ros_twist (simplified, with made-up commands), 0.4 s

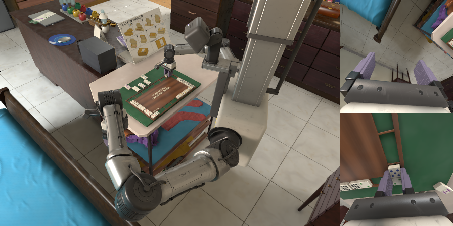R 487 -510 33, 0 0 -100, 92 -40 0, 23. L 438 281 303, 0 0 -100, 0 -100 0, 94. Base. Camera 90 761 1010, 20 -67 -72, -95 -31 3

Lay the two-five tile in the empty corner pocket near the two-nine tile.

right_twist: {linear: {x: 0.000, y: 0.000, z: -0.012}, angular: {x: 0.00, y: 0.00, z: 0.00}}
right_gripper: {position: 0.018}
left_twist: {linear: {x: 0.000, y: 0.000, z: 0.000}, angular: {x: 0.00, y: 0.00, z: 0.00}}
left_gripper: {position: 0.094}
cmd_vel: {linear: {x: 0.000, y: 0.000}, angular: {z: 0.000}}
